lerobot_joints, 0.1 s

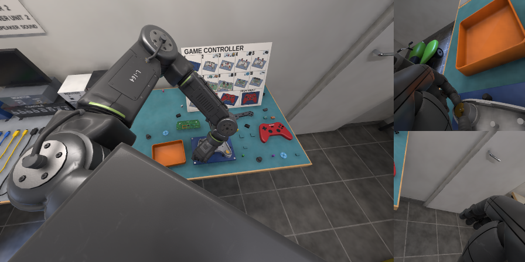R joints -62 68 90 125 88 -81 13, 350 -456 290, 0 0 -100, 100 0 0, 81, tips 13 -10 103, 18 89 104, 3 89 105, -11 90 102, -24 88 86. L joints 95 21 -130 112 115 -71 -126, 298 115 25, 1 1 -100, 93 -38 0, 9, tips 15 -24 91, 15 -53 92, 5 -37 56, -8 -35 50, -18 -34 45. Torso joints 764. Base. Head 29 59. Camera 112 31 569, 45 25 -85, 48 -88 0
{"right_j1.pos": -62.0, "right_j2.pos": 68.3, "right_j3.pos": 89.5, "right_j4.pos": 124.9, "right_j5.pos": 87.7, "right_j6.pos": -80.8, "right_j7.pos": 13.4, "right_grip.pos": 100, "right_thumb_x.pos": 12.5, "right_thumb_y.pos": -10.3, "right_thumb_z.pos": 103.3, "right_index_x.pos": 17.8, "right_index_y.pos": 89.0, "right_index_z.pos": 104.3, "right_middle_x.pos": 3.3, "right_middle_y.pos": 89.5, "right_middle_z.pos": 105.3, "right_ring_x.pos": -10.6, "right_ring_y.pos": 89.9, "right_ring_z.pos": 102.2, "right_little_x.pos": -23.7, "right_little_y.pos": 87.8, "right_little_z.pos": 85.8, "left_j1.pos": 94.9, "left_j2.pos": 20.7, "left_j3.pos": -129.7, "left_j4.pos": 112.1, "left_j5.pos": 115.4, "left_j6.pos": -71.4, "left_j7.pos": -126.2, "left_grip.pos": 11, "left_thumb_x.pos": 14.6, "left_thumb_y.pos": -23.6, "left_thumb_z.pos": 90.8, "left_index_x.pos": 15.2, "left_index_y.pos": -52.6, "left_index_z.pos": 92.2, "left_middle_x.pos": 5.2, "left_middle_y.pos": -36.8, "left_middle_z.pos": 56.1, "left_ring_x.pos": -8.4, "left_ring_y.pos": -34.8, "left_ring_z.pos": 50.1, "left_little_x.pos": -17.9, "left_little_y.pos": -34.1, "left_little_z.pos": 45.0, "t1.pos": 764.1, "forward.pos": 0.0, "left.pos": 0.0, "turn_left.pos": 0.0, "pan.pos": 28.8, "tilt.pos": 58.6}

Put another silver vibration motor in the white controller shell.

{"right_j1.pos": -62.0, "right_j2.pos": 68.3, "right_j3.pos": 89.5, "right_j4.pos": 124.9, "right_j5.pos": 87.7, "right_j6.pos": -80.8, "right_j7.pos": 13.4, "right_grip.pos": 100, "right_thumb_x.pos": 12.5, "right_thumb_y.pos": -10.3, "right_thumb_z.pos": 103.3, "right_index_x.pos": 17.8, "right_index_y.pos": 89.0, "right_index_z.pos": 104.3, "right_middle_x.pos": 3.3, "right_middle_y.pos": 89.5, "right_middle_z.pos": 105.3, "right_ring_x.pos": -10.6, "right_ring_y.pos": 89.9, "right_ring_z.pos": 102.2, "right_little_x.pos": -23.7, "right_little_y.pos": 87.8, "right_little_z.pos": 85.8, "left_j1.pos": 94.5, "left_j2.pos": 20.6, "left_j3.pos": -129.8, "left_j4.pos": 111.6, "left_j5.pos": 115.1, "left_j6.pos": -71.3, "left_j7.pos": -126.3, "left_grip.pos": 0, "left_thumb_x.pos": 14.4, "left_thumb_y.pos": -25.1, "left_thumb_z.pos": 89.1, "left_index_x.pos": 14.9, "left_index_y.pos": -48.7, "left_index_z.pos": 90.0, "left_middle_x.pos": 5.2, "left_middle_y.pos": -36.9, "left_middle_z.pos": 56.7, "left_ring_x.pos": -8.5, "left_ring_y.pos": -34.9, "left_ring_z.pos": 50.1, "left_little_x.pos": -17.5, "left_little_y.pos": -34.2, "left_little_z.pos": 44.8, "t1.pos": 764.1, "forward.pos": 0.1, "left.pos": -0.1, "turn_left.pos": 0.0, "pan.pos": 28.8, "tilt.pos": 58.6}
